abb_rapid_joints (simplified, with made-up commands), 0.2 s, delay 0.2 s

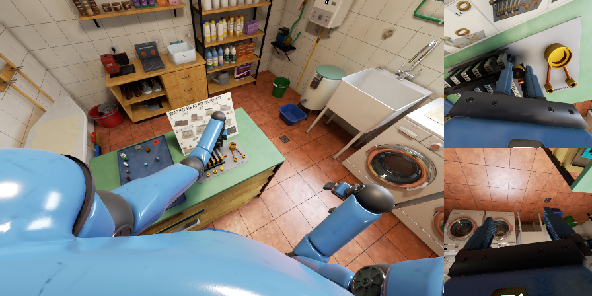R joints 32 -2 139 0 -111 0, 390 -410 1106, 37 -23 -90, 53 85 1, 94. L joints -6 37 56 0 -93 -165, 641 161 952, -1 0 -100, 16 -99 0, 24. Torso joints 803. Base. Camera 100 16 1718, 55 13 -82, 23 -97 0
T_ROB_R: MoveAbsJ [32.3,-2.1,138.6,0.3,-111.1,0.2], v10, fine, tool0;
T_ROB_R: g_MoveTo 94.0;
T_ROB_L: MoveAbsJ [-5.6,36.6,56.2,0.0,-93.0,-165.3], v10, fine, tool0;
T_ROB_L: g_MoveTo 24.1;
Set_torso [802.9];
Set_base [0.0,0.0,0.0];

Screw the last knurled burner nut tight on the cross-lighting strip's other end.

T_ROB_L: MoveAbsJ [-5.6,36.7,55.9,0.0,-92.9,-165.8], v10, fine, tool0;
T_ROB_L: g_MoveTo 39.1;
Set_base [0.1,0.0,0.0];
